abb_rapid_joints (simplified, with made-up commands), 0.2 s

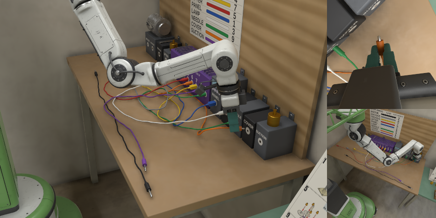R joints 76 37 -42 85 26 -101 -2, 685 -484 946, 17 -10 -98, -48 -88 0, 12. Torso joints 550. Base. Camera 121 -1336 1553, 32 82 -48, 93 -37 -2
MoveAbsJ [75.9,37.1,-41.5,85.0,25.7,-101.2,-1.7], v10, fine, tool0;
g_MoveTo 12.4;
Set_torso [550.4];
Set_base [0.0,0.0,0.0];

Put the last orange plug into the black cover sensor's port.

MoveAbsJ [76.5,36.5,-42.9,85.0,28.1,-100.6,-9.9], v80, fine, tool0;
g_MoveTo 0.4;
Set_base [0.1,0.0,0.0];
